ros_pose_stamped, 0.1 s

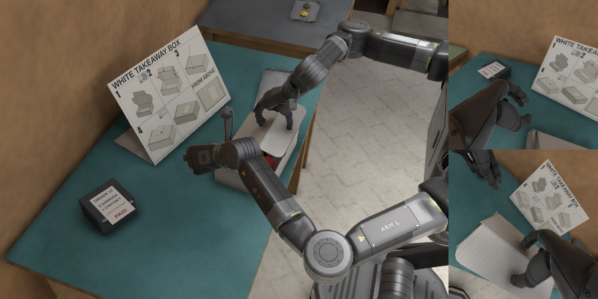R 495 -2 191, -13 -7 -99, 99 -7 -13, 68, tips 15 5 125, 23 88 125, 7 88 125, -10 40 66, -22 39 60. L 654 168 179, 22 -66 -72, -89 -43 13, 22, tips 15 -28 124, 24 -65 125, 6 -65 125, -10 -40 66, -21 -39 60. Base. Camera 299 930 1065, 25 -65 -72, -94 -35 -1
right_pose: {position: {x: 0.4947, y: -0.0018, z: 0.1912}, orientation: {x: -0.728, y: -0.681, z: 0.075, w: 0.019}}
right_gripper: {position: 0.0677}
right_thumb: {thumb_x: 0.0147, thumb_y: 0.0052, thumb_z: 0.1247}
right_index: {index_x: 0.0233, index_y: 0.0879, index_z: 0.1252}
right_middle: {middle_x: 0.0066, middle_y: 0.0879, middle_z: 0.1251}
right_ring: {ring_x: -0.0098, ring_y: 0.0405, ring_z: 0.0663}
right_little: {little_x: -0.0215, little_y: 0.0389, little_z: 0.0600}
left_pose: {position: {x: 0.6540, y: 0.1683, z: 0.1792}, orientation: {x: 0.797, y: -0.471, z: 0.284, w: 0.248}}
left_gripper: {position: 0.0217}
left_thumb: {thumb_x: 0.0150, thumb_y: -0.0285, thumb_z: 0.1244}
left_index: {index_x: 0.0242, index_y: -0.0649, index_z: 0.1254}
left_middle: {middle_x: 0.0065, middle_y: -0.0654, middle_z: 0.1255}
left_ring: {ring_x: -0.0098, ring_y: -0.0400, ring_z: 0.0659}
left_little: {little_x: -0.0213, little_y: -0.0393, little_z: 0.0598}
base: {forward: 0.0000, left: 0.0000, turn_left: 0.000}

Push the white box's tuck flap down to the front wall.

right_pose: {position: {x: 0.4946, y: -0.0020, z: 0.1907}, orientation: {x: -0.728, y: -0.682, z: 0.074, w: 0.019}}
right_gripper: {position: 0.0674}
right_thumb: {thumb_x: 0.0152, thumb_y: 0.0060, thumb_z: 0.1247}
right_index: {index_x: 0.0232, index_y: 0.0878, index_z: 0.1252}
right_middle: {middle_x: 0.0065, middle_y: 0.0878, middle_z: 0.1251}
right_ring: {ring_x: -0.0106, ring_y: 0.0404, ring_z: 0.0663}
right_little: {little_x: -0.0213, little_y: 0.0389, little_z: 0.0601}
left_pose: {position: {x: 0.6774, y: 0.1286, z: 0.1656}, orientation: {x: 0.781, y: -0.523, z: 0.196, w: 0.279}}
left_thumb: {thumb_x: 0.0154, thumb_y: -0.0284, thumb_z: 0.1249}
left_ring: {ring_x: -0.0099, ring_y: -0.0402, ring_z: 0.0654}
left_little: {little_x: -0.0209, little_y: -0.0394, little_z: 0.0595}
base: {forward: 0.0002, left: 0.0002, turn_left: 0.000}
